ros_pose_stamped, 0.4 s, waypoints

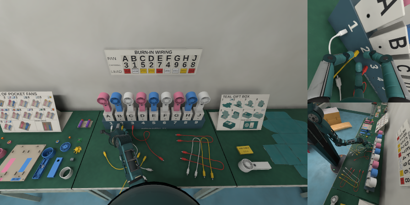R 576 223 81, 85 6 -52, 33 -84 43, 28, tips 0 -23 152, 19 11 152, -19 11 152. Base. Head 0 46. Camera 112 1 812, 70 0 -72, 0 -100 0
pose: {position: {x: 0.5762, y: 0.2227, z: 0.0811}, orientation: {x: 0.832, y: 0.260, z: 0.477, w: 0.111}}
gripper: {position: 0.0280}
thumb: {thumb_x: 0.0000, thumb_y: -0.0230, thumb_z: 0.1522}
index: {index_x: 0.0187, index_y: 0.0108, index_z: 0.1520}
middle: {middle_x: -0.0193, middle_y: 0.0111, middle_z: 0.1523}
base: {forward: 0.0000, left: 0.0000, turn_left: 0.000}
head: {pan: 0.001, tilt: 0.798}

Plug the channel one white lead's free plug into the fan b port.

pose: {position: {x: 0.5263, y: 0.1926, z: 0.0711}, orientation: {x: 0.795, y: 0.405, z: 0.449, w: 0.042}}
gripper: {position: 0.0281}
thumb: {thumb_x: 0.0000, thumb_y: -0.0232, thumb_z: 0.1520}
index: {index_x: 0.0183, index_y: 0.0107, index_z: 0.1519}
middle: {middle_x: -0.0190, middle_y: 0.0113, middle_z: 0.1524}
base: {forward: 0.0000, left: 0.0000, turn_left: -0.001}
head: {pan: 0.005, tilt: 0.800}
